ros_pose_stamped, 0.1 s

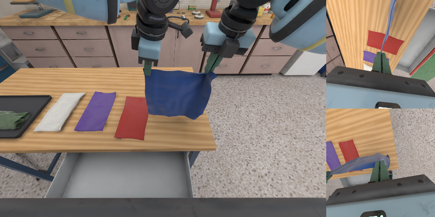R 527 -147 1142, 23 9 -97, 0 -100 -10, 2. L 523 48 1137, 23 18 -96, -97 3 -23, 2. Base. Head 0 49. Camera 170 -1 1355, 66 0 -75, 0 -100 0
right_pose: {position: {x: 0.5267, y: -0.1472, z: 1.1417}, orientation: {x: -0.992, y: 0.006, z: -0.117, w: 0.048}}
right_gripper: {position: 0.0023}
left_pose: {position: {x: 0.5232, y: 0.0484, z: 1.1372}, orientation: {x: -0.695, y: 0.703, z: -0.015, w: 0.148}}
left_gripper: {position: 0.0019}
base: {forward: 0.0000, left: 0.0000, turn_left: 0.000}
head: {pan: -0.001, tilt: 0.849}

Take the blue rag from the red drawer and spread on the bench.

right_pose: {position: {x: 0.5620, y: -0.1478, z: 1.1423}, orientation: {x: -0.991, y: 0.004, z: -0.126, w: 0.047}}
right_gripper: {position: 0.0056}
left_pose: {position: {x: 0.5583, y: 0.0485, z: 1.1372}, orientation: {x: -0.693, y: 0.701, z: -0.017, w: 0.165}}
left_gripper: {position: 0.0000}
base: {forward: 0.0000, left: 0.0001, turn_left: 0.000}
